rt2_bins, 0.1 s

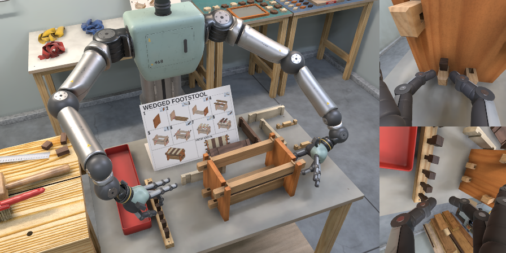R 622 -222 999, -6 60 -80, -33 74 58, 22, tips 0 -21 145, 23 99 132, 0 19 146, -23 103 129. L 579 379 922, 17 -91 -38, -99 -15 -8, 23, tips 0 21 145, 23 -102 129, 0 -20 146, -23 -102 129. Base. Camera 1364 -325 1995, -72 23 -65, 33 94 -3

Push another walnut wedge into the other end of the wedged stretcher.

0 131 127 125 131 143 106 210 128 128 128 128 128 128 128 128 128 128 128 128 128 128 128 128 128 128 209 128 128 128 128 128 128 128 128 128 128 128 128 128 128 128
